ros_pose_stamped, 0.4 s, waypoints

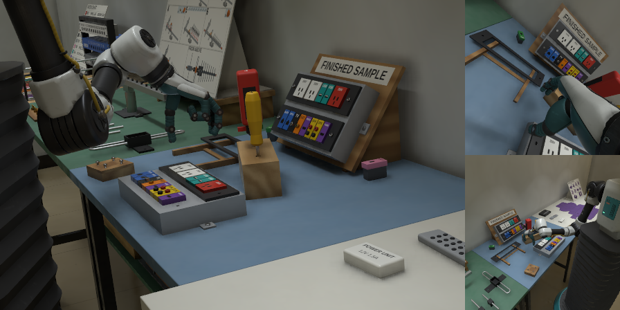R 403 -373 97, -1 0 -100, 49 -87 0, 77, tips 15 1 124, 24 93 125, 6 93 125, -10 40 66, -21 39 59. Base. Camera -1176 -693 455, 96 15 -25, 12 -99 -10
pose: {position: {x: 0.4029, y: -0.3729, z: 0.0974}, orientation: {x: -0.967, y: -0.254, z: 0.004, w: 0.001}}
gripper: {position: 0.0767}
thumb: {thumb_x: 0.0147, thumb_y: 0.0011, thumb_z: 0.1244}
index: {index_x: 0.0237, index_y: 0.0927, index_z: 0.1254}
middle: {middle_x: 0.0065, middle_y: 0.0927, middle_z: 0.1253}
ring: {ring_x: -0.0098, ring_y: 0.0398, ring_z: 0.0662}
little: {little_x: -0.0214, little_y: 0.0391, little_z: 0.0594}
base: {forward: 0.0000, left: 0.0000, turn_left: 0.000}

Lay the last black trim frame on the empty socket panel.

pose: {position: {x: 0.5609, y: -0.4206, z: 0.0854}, orientation: {x: -0.967, y: -0.254, z: 0.002, w: -0.001}}
thumb: {thumb_x: 0.0149, thumb_y: 0.0008, thumb_z: 0.1244}
middle: {middle_x: 0.0064, middle_y: 0.0927, middle_z: 0.1253}
ring: {ring_x: -0.0099, ring_y: 0.0399, ring_z: 0.0664}
little: {little_x: -0.0213, little_y: 0.0387, little_z: 0.0590}
